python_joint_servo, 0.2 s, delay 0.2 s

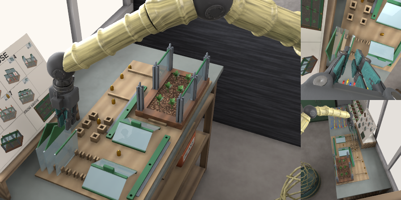R joints 123 -12 -9 66 15 -54 114, 960 -146 215, 7 -3 -100, -89 45 -8, 16. Torso joints 635. Camera 701 896 1188, -2 -76 -65, -100 3 -1
arm.servo_j([2.145, -0.211, -0.163, 1.155, 0.263, -0.945, 1.986])
arm.gripper.move(0.016)
torso.move(0.635)

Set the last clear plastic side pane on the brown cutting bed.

arm.servo_j([2.067, -0.231, -0.173, 1.121, 0.268, -0.888, 2.008])
